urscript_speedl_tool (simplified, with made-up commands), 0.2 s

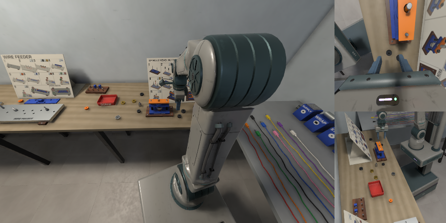R 60 449 475, 0 100 1, -3 -1 100, 49. Camera 556, 0 73 68, 100 0 0

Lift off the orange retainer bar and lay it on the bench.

speedl(in_tool([0.165, 0.066, -0.097, 0.00, 0.00, 0.00]), a=5)
rq_move(141)
